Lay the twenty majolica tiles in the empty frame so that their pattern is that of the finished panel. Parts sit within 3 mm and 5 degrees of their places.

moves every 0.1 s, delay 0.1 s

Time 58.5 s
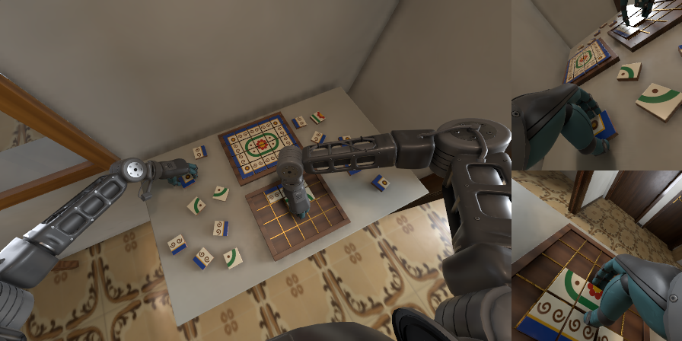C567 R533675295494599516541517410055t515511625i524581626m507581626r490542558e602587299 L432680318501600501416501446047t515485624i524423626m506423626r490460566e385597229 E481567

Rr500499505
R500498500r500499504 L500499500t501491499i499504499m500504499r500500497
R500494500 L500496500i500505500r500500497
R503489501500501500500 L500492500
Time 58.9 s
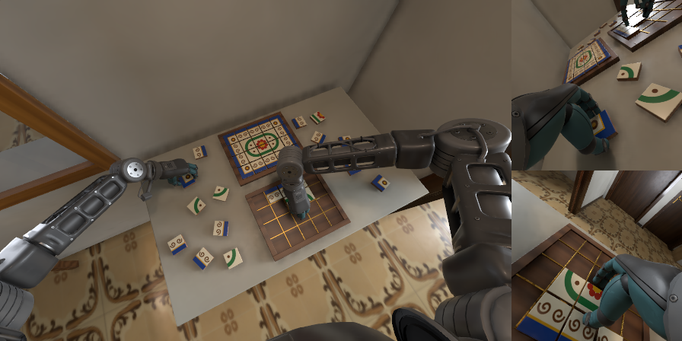C567 R533675295494599516541517410059t515510624i524584626m507584626r490540565e602587299 L432680318501600501416501446046t515484624i523422625m506423626r490460563e385597229 E481567

R510486502499504500500 L502487499r500500497
R518488505498508500500 L507484496499501500500
R526491506498511499500 L514482491t500493499r500499498
R533495508498514499500 L521483486499501501500
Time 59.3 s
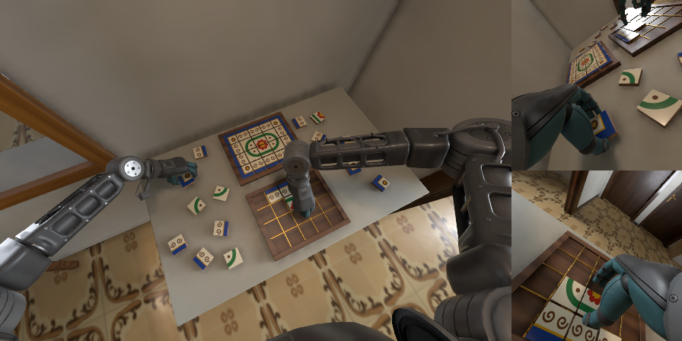C567 R537670296495599515535516408059t515510624i524584626m507584626r490540566e608585297 L433675318501600500415501447046t515484624i524423626m506423626r490460560e383595228 E481567

R537498509498516500500 L529487481499501501500
R540500510498517500500 L537491477499502500500r500499498e496490500
R540500510497517499500 L543496473498502500500
R540500510497516500500 L545498472498502501500
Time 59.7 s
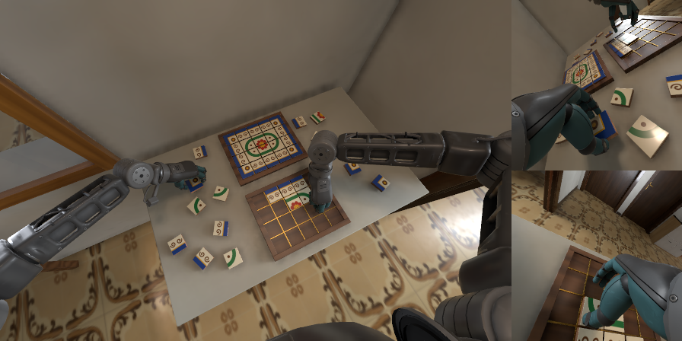C567 R553668300498599513513513402059t515510624i524584626m507584626r490540566e621581287 L445669309500600499414499448046t515484624i524423626m506423626r490458558e381590227 E481567

R540500510498516500500 L546500471498502501500
R541500509498517500500 L546500470498503500500
R540500509497517500500 L546500470498503500500
R540500510497517500500 L546500471498502501500e511505514
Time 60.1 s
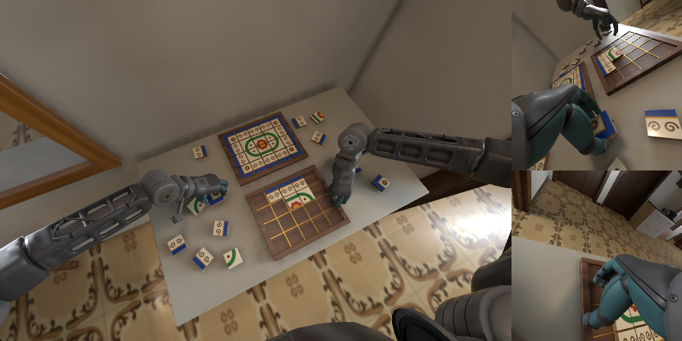C567 R570668304501600509488509401059t515510624i524584626m507584626r490540566e631577277 L465668297498600496413497451046t515484624i524423626m506423626r490458557e382590230 E481567

R540500511498517501500 L546500471498502501500e513507515
R540500510498517501500 L546499471498502500500e515510515
R540500509498517501500 L546500471498502500500
R540500510498517501500 L546500471498502501500
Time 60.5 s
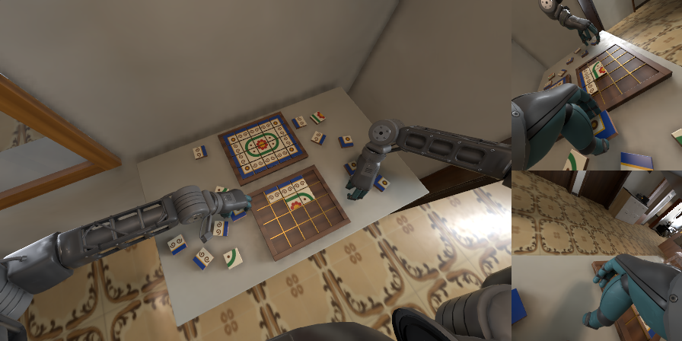C567 R588668308502600504463505407059t515510624i524584626m507584626r490540566e637574268 L485668283497600494411494454046t515484624i524423626m506423626r490458557e388594236 E481567

R540500510499516501500 L546499471498502501500
R539501509499516501500 L544499472499502501500
R537502509498515501500 L541500473499502501500
R532504508498513501500 L536501476499502500500
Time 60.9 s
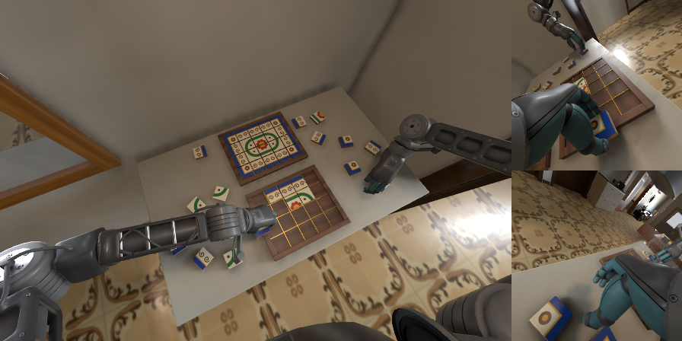C567 R605668312500600502441501419059t515510624i524584626m507584626r490540566e640572263 L504668271495600492410491457046t515484624i524423626m506423626r490458557e398601243 E481567

R526507506499511501500 L530503481499502500500e523511511
R519510504500508501500 L521505486
R511511503500505500500 L514506490
R505508502 L508505494499500500500
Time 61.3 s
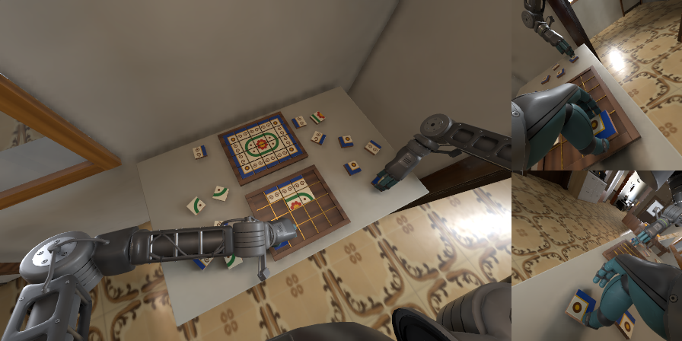C567 R617671315498600500428498431059t515510624i524584626m507584626r490540566e640573263 L517670262494599491409490459046t515484624i524423626m506423626r490458557e409607247 E481567

R502504500
hold
hold
hold
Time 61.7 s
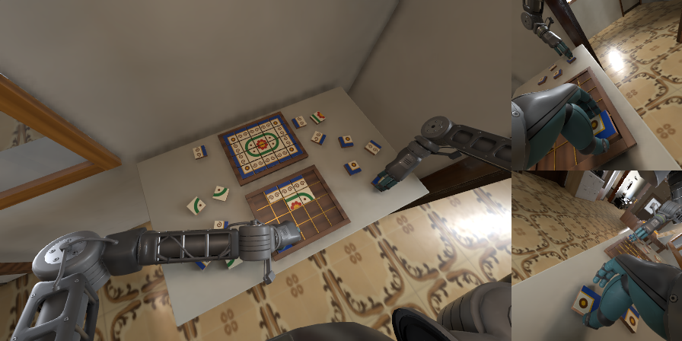C567 R619673315499600499427499432059t515510624i524584626m507584626r490540566e640574264 L519671260494599490409490459046t515484624i524423626m506423626r490458557e411608248 E481567

hold
R499503500 L500506500
R499507500 L499513500499500500500
R499510500 L499512500
R499510500 L500506500
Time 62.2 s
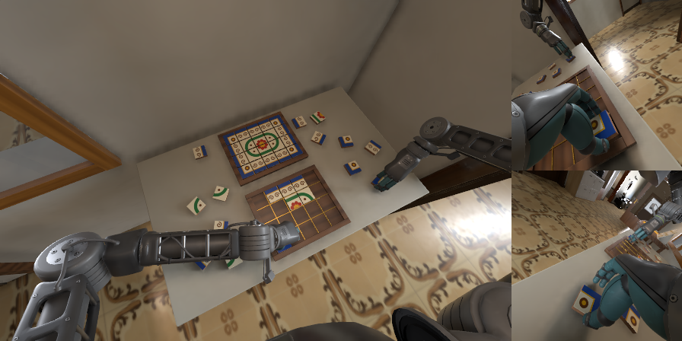C567 R619675315499600499427499432059t515510624i524584626m507584626r490540566e639574264 L519674260494599489409490460046t515484624i524423626m506423626r490458557e411609247 E481567

R500509500 L501503501
R501507500 L501501502
R500505500 L501501500503500501500
R499503500 L501501499507500503500
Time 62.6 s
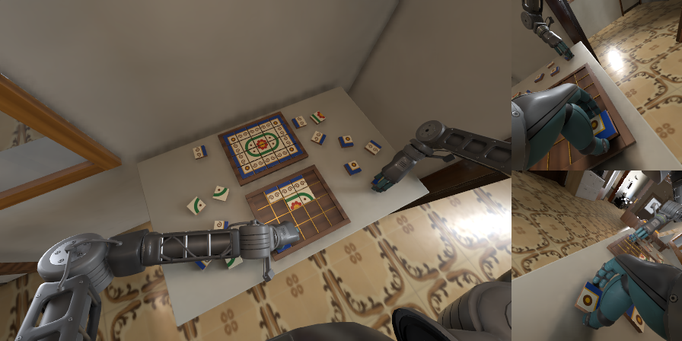C567 R619679315499600499427499432059t515510624i524584626m507584626r490540566e638576266 L519676261494599489409490460046t515485624i524423626m506423626r490458557e411610247 E481567

hold
hold
L500500500
hold
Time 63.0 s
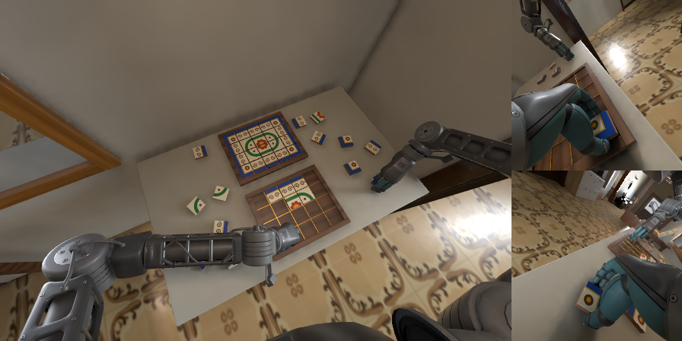C567 R618679315499600499427499432059t515510624i524584626m507584626r490540566e638576267 L520676261491599495409490459046t515485624i524424626m506423626r490458557e412611247 E481567

Rt500505500i500495500m500495500 Lt500494499i500502499m500503499
Ri500491500 Lt500498500i500501500m500501500
Rt500505500i500496500m500494500 Lt500501500i500499500m500499500
Rt500504500i500495500m500494500 Lt500503500i500497500m500497500
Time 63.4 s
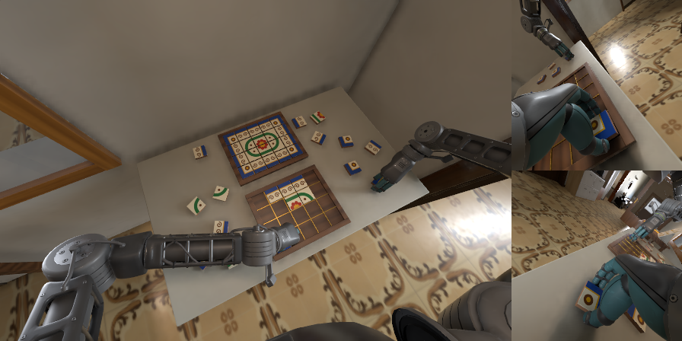C567 R618679315499600499427499432052t515513624i524579626m507580626r490540566e638576266 L520676261491599495409490459047t515485624i524423625m506423625r490458557e412611246 E481567

Rt500501500i500498500m500499500 Lt500505500i500495500m500495500
Rt500504499i499495499m500498499r500500499 Lt500505500i500494500m500494500r500501504
Rt500507499r500500497 Lt500502500r500502506
Rt500509499i499495499m500496499 Lm500498500r500502506
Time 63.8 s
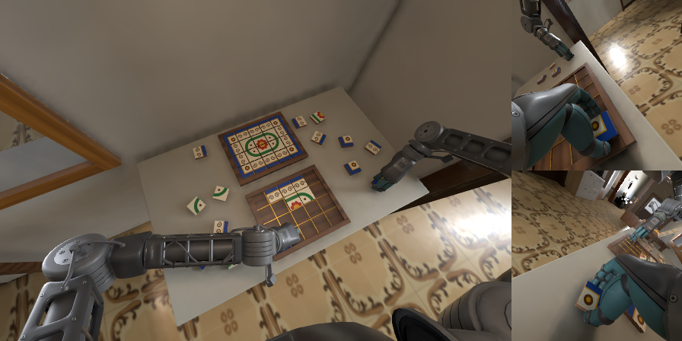C567 R618679315499600499427499432048t515514624i524576626m507577626r490540566e638576266 L520676261491599495409490459056t515490624i524418626m506418626r490458558e412611246 E481567

Rr500500497 Lr500501505
R500498500r500500497 L500497500
R500494500500501500500 L500494500r500500502
R500489500r500500497 L498490501
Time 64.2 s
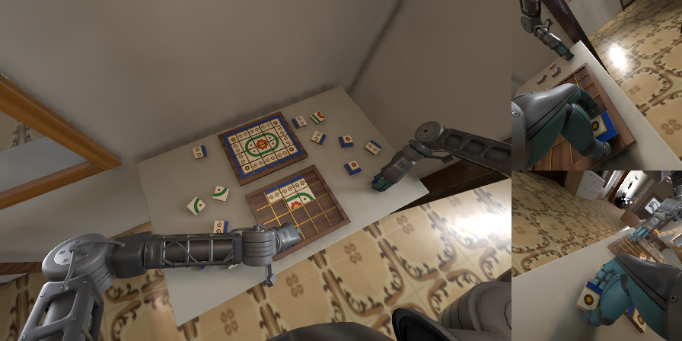C567 R618679315499600499427499432046t515515624i523576625m507576625r490540562e638576266 L520675261491599495409490459059t515490624i524416626m507416626r490460565e412611247 E481567

R499486500500502501500 L494487503501499500500
R495482501500505501500 L486488506501498500500
R490480501500508501500t501508499r500501499 L479491509500497499500
R486484501500511501500 L473494511500496499500e477488491
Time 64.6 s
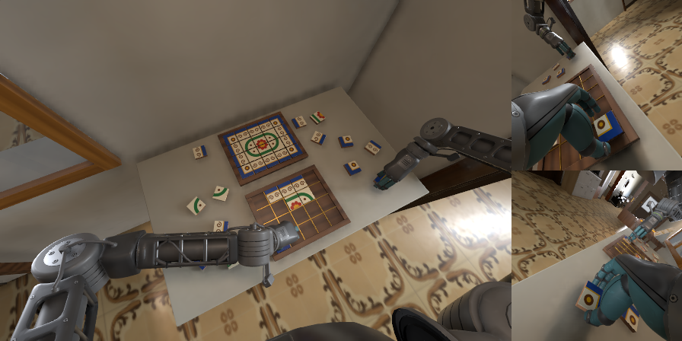C567 R617673315498600500424498435046t515515624i523576625m507576625r490540559e640573263 L517671262491600496410490458059t515490624i524416626m507416626r490460565e409608246 E481567

R483490501499513501500 L470496512501495499500e475487488
R480495501499515501500r500501499 L469498513501495499500
R478498501500517501500 L469500513500495499500
R479500501500518502500 L469501513500495499500
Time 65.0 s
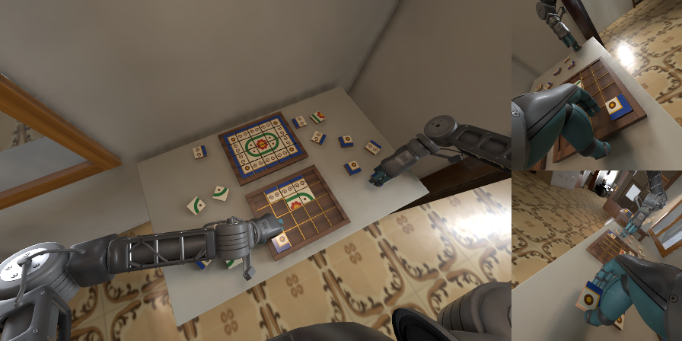C567 R610668316497600499413497451046t515515624i523576625m507576625r490541558e642571259 L504669267493600496413492451059t515490624i524416626m507416626r490460566e398603241 E481567

R479500501500518502500 L469500513501495499500
R478499501501518501500 L469500513501495500500
R478499501501517501500 L469500513501495500500
R478499501500517502500 L470500513501495499500
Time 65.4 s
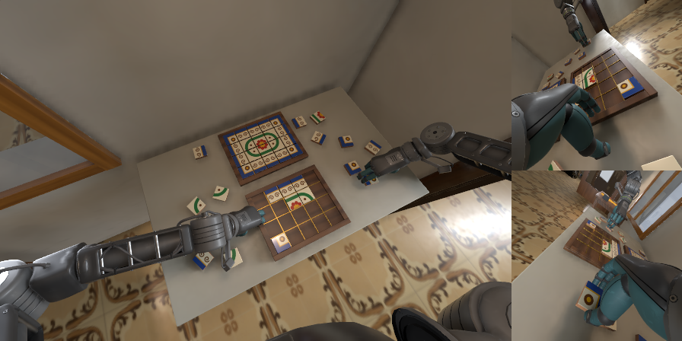C567 R599668316495600501402496479046t515515624i523576625m507576625r490542557e644568255 L489669274495600496417494444059t515490624i524416626m507416626r490460566e387598231 E481567

R478500501500518502500 L469500513501495499500
R478500501501518501500 L469500513501495499500
R478499501501517501500e503501490 L469500513501495499500e487487486
R478499501501517501500 L469500512500495499500
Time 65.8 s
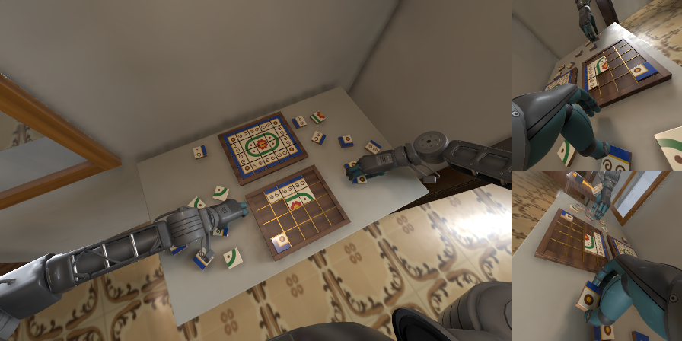C567 R591668317494600503400494503046t515515624i523576625m507576625r490542557e644567253 L478669279497600497421496439059t515490624i524416626m507416626r490460566e382595226 E481567

R477499501501517501500 L469500512501496500500
R478500500501518501500 L469500513501495500500
R479499501501518501500 L470500513501495499500
R479499501501517501500 L470500513501495499500
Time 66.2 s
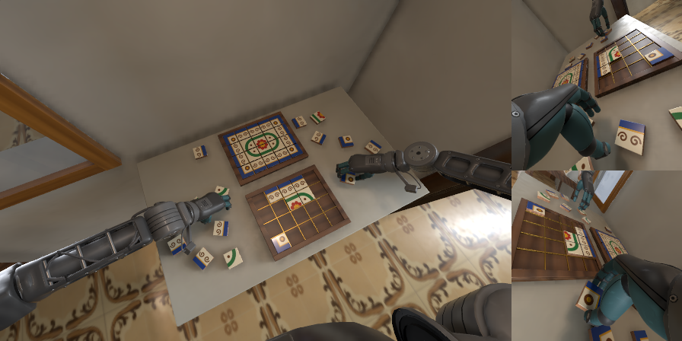C567 R580668317494600506406493532046t515515624i523576625m507576625r490542557e645567250 L462669285498600498427497432059t515490624i524416626m507416626r490460566e376589218 E481567

R479499501501516501500 L471501512501496500500
R483500501501513500500 L478501509500497500500
R487499501501510500500 L485502506500497500500
R489499500500508501500 L489502505
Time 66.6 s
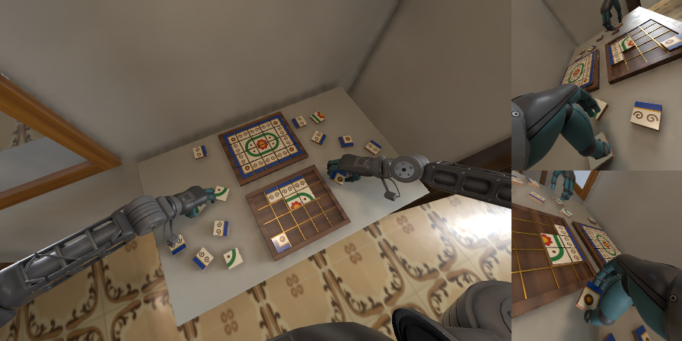C567 R573668318495600508414492550046t515515624i523576625m507576625r490542557e645566252 L452669289499600499430498428059t515490624i524416626m507416626r490460566e375587215 E481567

R490500499500508501500 L489503505501498500500
R489500499500508500500 L489503505
R487499500501509500500 L490504504500498499500
R487500501501511500500 L490505504
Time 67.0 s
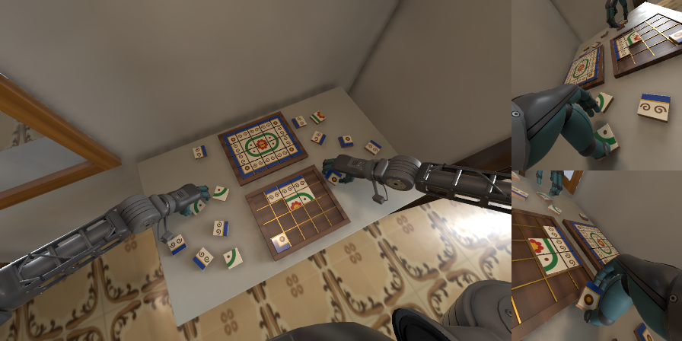C567 R568668318496599509421491560046t515515624i523576625m507576625r490542557e644567253 L447670291499600500432499426059t515490624i524416626m507416626r490460566e374587214 E481567

R485500501501512500500 L491506503500499500500
R482500502501514500500 L494507503
R479499502501517501500 L496507502500499500500
R479499502501517501500
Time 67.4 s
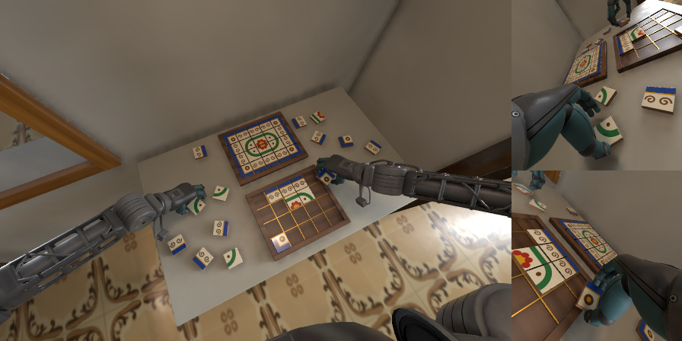C567 R561668318498599511433490573046t515515624i523576625m507576625r490542557e643571256 L444673293500600500434500425059t515490624i524416626m507416626r490460566e374587213 E481567

R481501501501515500500
R484504501501513500500
R487506501501510500500
R491508500501507500500
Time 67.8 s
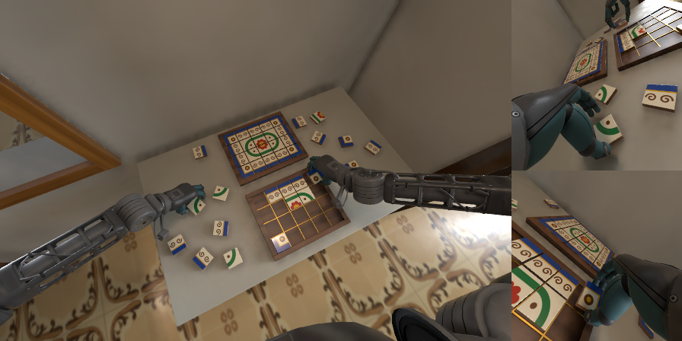C567 R552669319500599513453488588046t515515624i523576625m507576625r490542557e638576267 L443674293500600500434500425059t515490624i524416626m507416626r490460566e374588213 E481567

R495509500500504500500
R497506500
hold
hold
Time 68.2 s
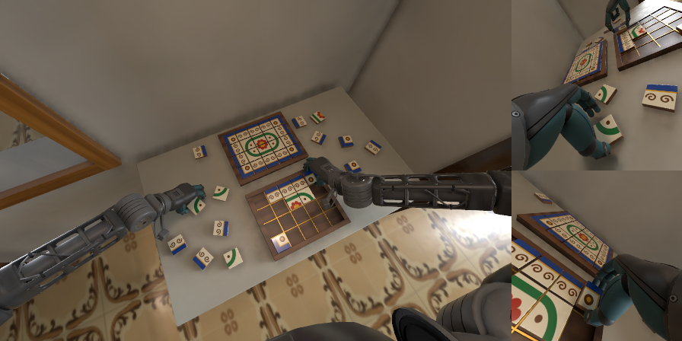C567 R550671319501599513458488590046t515515624i523576625m507576625r490542557e636578270 L443674293500600500434500425059t515490624i524416626m507416626r490460566e374588213 E481567

R501499500 L500501500
R502498503500501499500 L500504500
R503497505 L501507500
R502499503500500499500 L501509500
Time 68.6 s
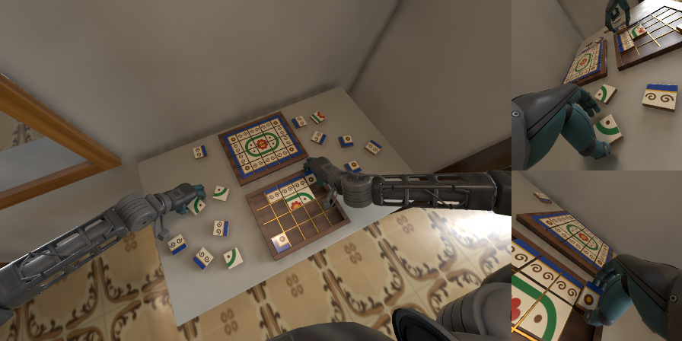C567 R551671319501599513458488590046t515515624i523576625m507576625r490542557e636578270 L443674293500600500434500425059t515490624i524416626m507416626r490460566e374588213 E481567

R501503501 L500510500
R500507500 L500509500
R500509500 L500507500
R500508500 L500505500
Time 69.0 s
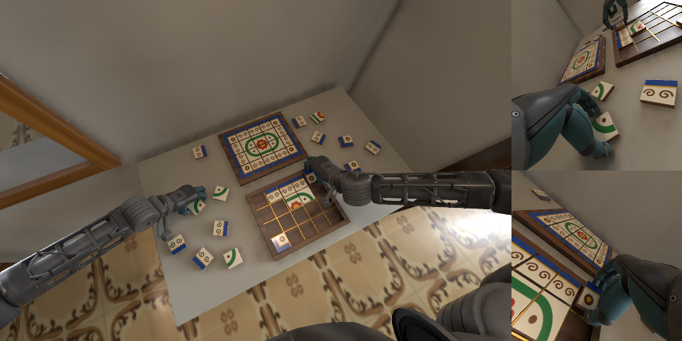C567 R551673320502599513458489590046t515515624i523576625m507576625r490542557e635579271 L444679293500600500434500425059t515490624i524416626m507416626r490460566e375590214 E481567

R500505500 L500503500
R500502499
R500501498 L500501500
R501501499498500503500
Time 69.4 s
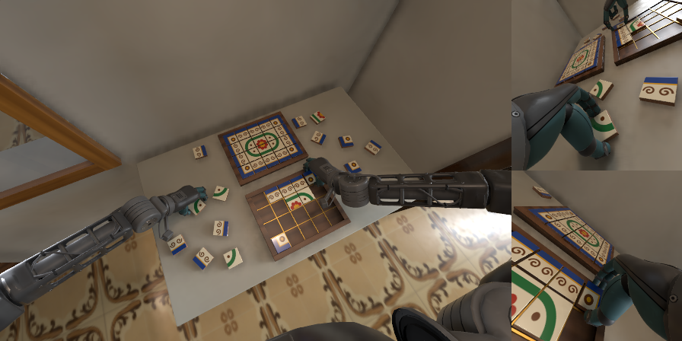C567 R551675320502599513458489590046t515515624i523576625m507576625r490542557e635579271 L443680293500600500434500425059t515490624i524416626m507416626r490460566e375591214 E481567

R501501501497500506500 L500500500
R502501501498500505500
hold
hold
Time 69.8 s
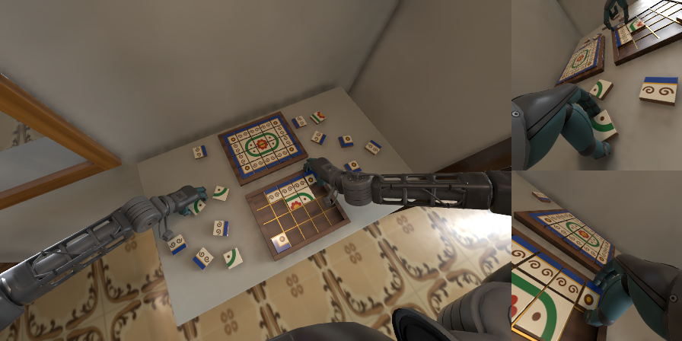C567 R551675320496599511459489590046t515515624i523576625m507576625r490542557e636579270 L444680293500600500434500425059t515490624i524416626m507416626r490460566e375591214 E481567

hold
Rt501505500i501497500m499498500 Lt500494501i500505500m500505500
Rt500502500i500499500m500499500
Rt500499500i500501500m500501500 Lt500495500i500505500m500505500
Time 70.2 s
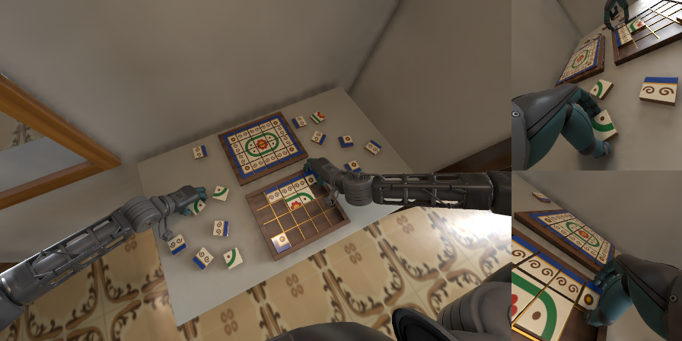C567 R552675320496599510459489590047t515515624i524576626m506577625r490542557e636579270 L443680293500600500434500425053t515487625i524419626m506419626r490460566e375591214 E481567

Rt500497500i499503500m500503500 Lt500496500i500505500m500506500
Rt500495500i500505500m500505500 Lt500501500i500505500
Ri500506500m500506500r500499504 Lt500496499i499502499m500502499
Rt500498500r500499505 Lt501491499m500501499r500500497
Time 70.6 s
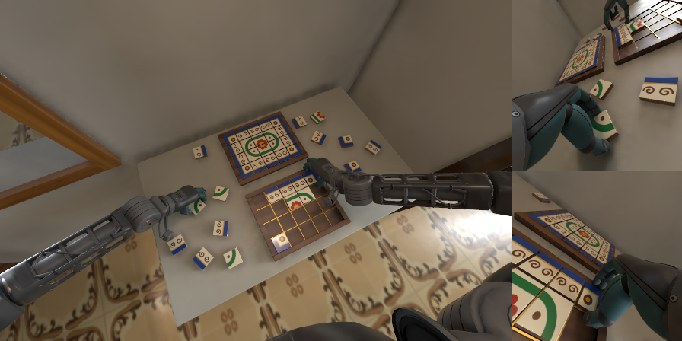C567 R551675320496599510459489590055t515511624i524580626m506580626r490542557e636579270 L443680293500600500434500425048t515486625i524424626m507424626r490460566e375591214 E481567

Rm500502500r500499506
R500499500r500499505 Li500503500m500504499r500500497
R500496500 L500497500t500493499i500505500r500500497e499496501
R501492501r500500502 L501494500e498494500
